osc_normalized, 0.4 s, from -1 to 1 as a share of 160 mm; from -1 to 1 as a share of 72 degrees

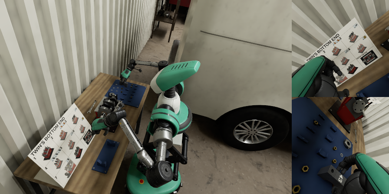R 507 -500 46, 24 -4 -97, 19 98 0, 38, tips 15 20 124, 24 73 126, 7 73 125, -10 40 66, -22 39 59. L 381 339 282, 0 1 -100, -100 1 0, 22, tips 15 -21 124, 15 -73 125, 6 -43 74, -10 -40 66, -21 -39 60. Base. Camera 96 935 1112, 9 -77 -63, -96 -23 14

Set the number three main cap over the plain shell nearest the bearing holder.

[0.000, -0.002, -0.003, 0.000, 0.000, 0.000, 0.43, 0.001, 0.031, 0.000, 0.000, -0.039, 0.000, 0.000, -0.031, 0.000, 0.000, 0.000, 0.000, 0.000, 0.000, 0.000, 0.000, 0.000, 0.000, 0.000, 0.000, 0.000, 0.54, 0.000, 0.000, 0.000, 0.000, 0.000, 0.000, 0.000, 0.000, 0.000, 0.000, 0.000, 0.000, 0.000, 0.000, 0.000, 0.000, 0.000, 0.000]
